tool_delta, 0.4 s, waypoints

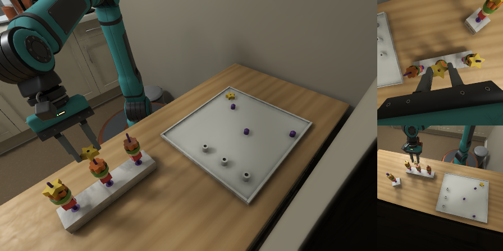R -262 351 291, 24 94 -24, -70 0 -71, 37. Camera 540, -4 70 72, 100 6 0

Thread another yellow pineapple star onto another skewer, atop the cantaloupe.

R490501527500500500499
